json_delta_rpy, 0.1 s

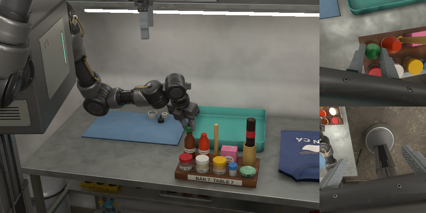R 385 33 656, 0 0 -100, 0 -100 0, 110. L 478 406 164, 20 32 -93, 85 -53 0, 29. Base. Camera 531 -1203 1004, -9 90 -42, 100 8 -5

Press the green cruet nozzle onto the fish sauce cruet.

{"left": {"position": {"x": 0.0, "y": 0.3, "z": -3.2}, "grip": 0.17}}
